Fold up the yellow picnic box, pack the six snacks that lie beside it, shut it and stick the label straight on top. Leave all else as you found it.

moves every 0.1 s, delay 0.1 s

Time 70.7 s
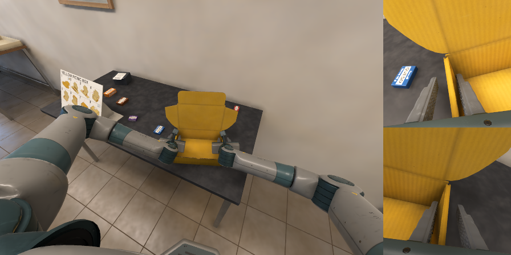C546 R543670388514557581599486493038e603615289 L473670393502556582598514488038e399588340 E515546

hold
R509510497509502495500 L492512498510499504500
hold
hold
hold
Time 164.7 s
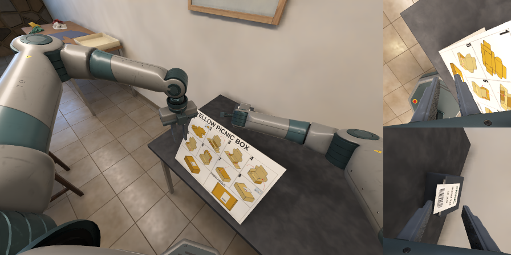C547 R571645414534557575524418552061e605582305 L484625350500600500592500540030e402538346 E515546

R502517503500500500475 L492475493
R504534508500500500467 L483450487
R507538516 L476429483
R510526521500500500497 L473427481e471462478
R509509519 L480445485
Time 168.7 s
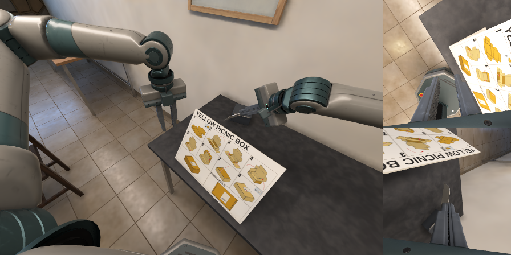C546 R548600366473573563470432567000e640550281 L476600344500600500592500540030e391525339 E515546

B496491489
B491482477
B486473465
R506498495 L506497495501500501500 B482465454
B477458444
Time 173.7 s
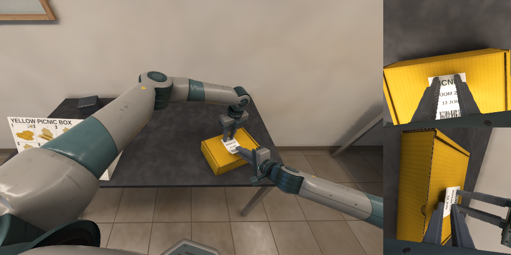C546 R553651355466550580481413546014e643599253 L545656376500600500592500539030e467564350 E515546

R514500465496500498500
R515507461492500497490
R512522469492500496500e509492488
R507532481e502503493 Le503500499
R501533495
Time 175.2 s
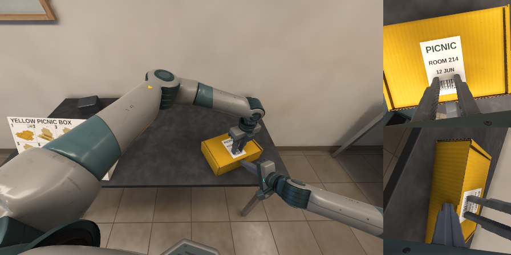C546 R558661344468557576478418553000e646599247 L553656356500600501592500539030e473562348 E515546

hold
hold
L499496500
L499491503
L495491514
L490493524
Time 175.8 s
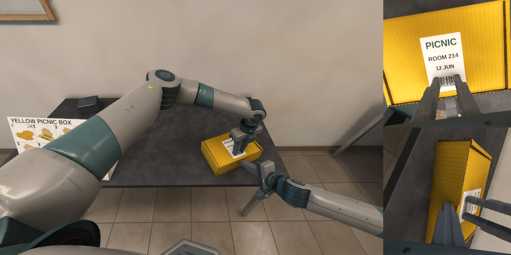C546 R558661344468557576478418553000e646599247 L553655355500600500592500539030e472561348 E515546

L489501523
L491507515
L495508506
L498504502
L498496503
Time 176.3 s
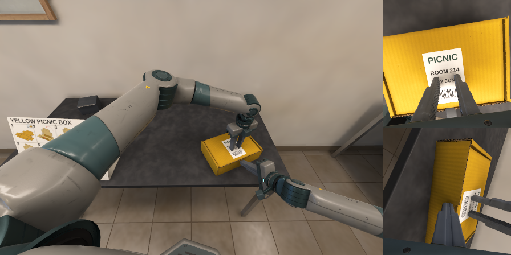C546 R558661344468557576478418553000e646599247 L551656362500600500592500539030e470563349 E515546

L496491507
L491491518
L487494527
L487501525
L491507516
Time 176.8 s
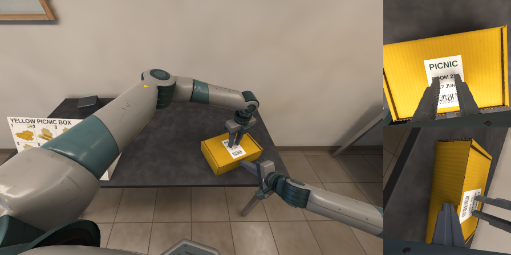C546 R558661344468557576478418553000e646599247 L548654368500600500592500539030e468562349 E515546

L495507507
L498505502
hold
hold
hold
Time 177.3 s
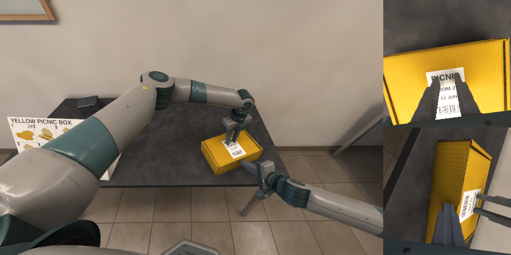C546 R558661344468557576478418553000e646599247 L547656371500600500592500539030e468564350 E515546

R509487489499500500521 L494479495500500500511e494483503
R520475480498499499539 L487458489500500500521
R534464481495499498500 L473446477
R541461490492499496518 L458450466500500500510
R546461502490500495500 L445461460
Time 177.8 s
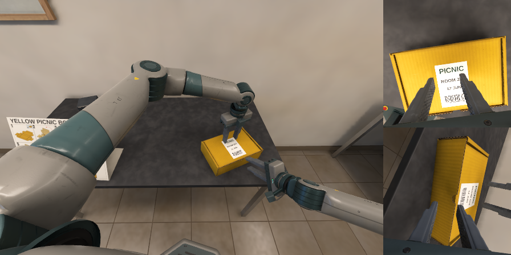C546 R566653339469561573476421556054e652587242 L541643365500600501592500539061e459553352 E515546

R548463511489500495516 L438469458500500500509
R550463515488500495500 L435473457e440473503
R548465515489500496500 L438476457
R535473510492500497500 L454482467
R520484505495500498500 L473489480
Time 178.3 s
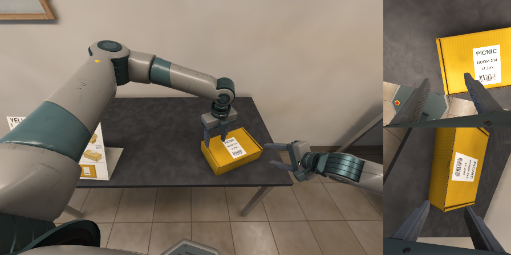C546 R586639344473572563471431566070e658565241 L518632350501600502592498539070e436542353 E515546

hold
hold
R499499500
hold
hold
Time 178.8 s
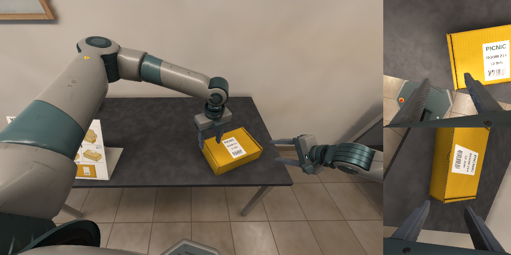C546 R588638345473574562471433568070e658563241 L516631348500600501592500539070e433542353 E515546

hold
L498499499
R498499500 L498499500
hold
hold
R498499499
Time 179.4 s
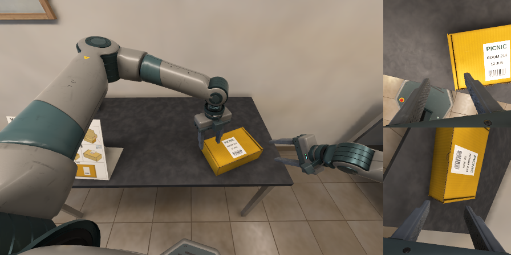C546 R587637345474574562471433568070e658563242 L515631348500600501592500539070e433542353 E515546

hold
hold
hold
hold
hold
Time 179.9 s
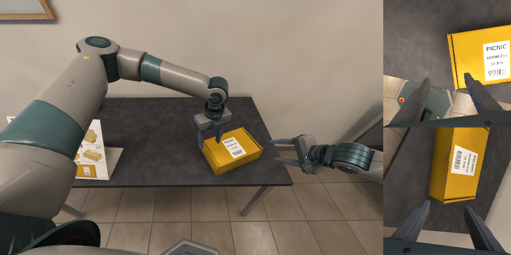C546 R587637345474574562471433568070e658563242 L515631348500600501592500539070e433542353 E515546

hold
hold
hold
hold
hold
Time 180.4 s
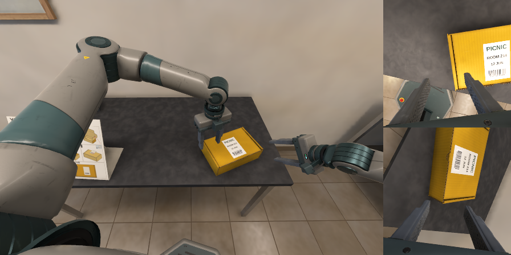C546 R587637345474574562471433568070e658563242 L515631348500600501592500539070e433542353 E515546

done
